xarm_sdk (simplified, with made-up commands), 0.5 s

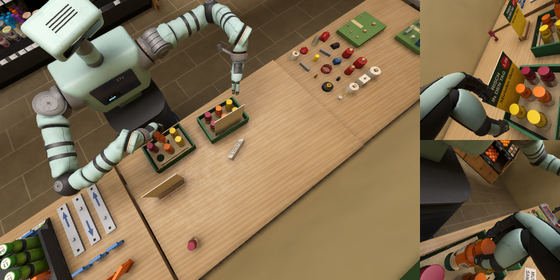R 327 23 165, 0 1 -100, -44 90 1, 23, tips 12 19 105, 18 54 105, 3 55 105. L 381 421 242, 0 0 -100, -81 58 0, 45, tips 12 -10 104, 17 -68 106, 4 -68 105. Base. Camera 743 86 956, -30 14 -95, 58 81 -6
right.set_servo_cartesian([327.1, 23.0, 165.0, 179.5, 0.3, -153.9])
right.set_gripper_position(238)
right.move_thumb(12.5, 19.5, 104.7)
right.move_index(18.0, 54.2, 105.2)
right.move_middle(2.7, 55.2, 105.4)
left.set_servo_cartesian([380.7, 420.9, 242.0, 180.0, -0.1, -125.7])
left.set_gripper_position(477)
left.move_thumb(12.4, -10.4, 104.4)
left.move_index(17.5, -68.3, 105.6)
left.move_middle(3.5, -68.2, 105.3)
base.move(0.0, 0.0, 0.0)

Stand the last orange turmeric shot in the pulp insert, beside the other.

right.set_servo_cartesian([326.0, 23.7, 148.7, 179.5, 0.2, -149.9])
right.set_gripper_position(85)
right.move_thumb(13.8, 37.0, 100.4)
right.move_index(17.6, 43.4, 102.3)
right.move_middle(3.2, 49.0, 103.3)
left.set_servo_cartesian([380.4, 421.0, 242.1, 180.0, -0.1, -125.7])
left.set_gripper_position(479)
left.move_thumb(12.2, -10.5, 104.4)
left.move_index(17.5, -68.5, 105.7)
left.move_middle(3.6, -68.6, 105.2)
base.move(0.0, 0.1, 0.0)
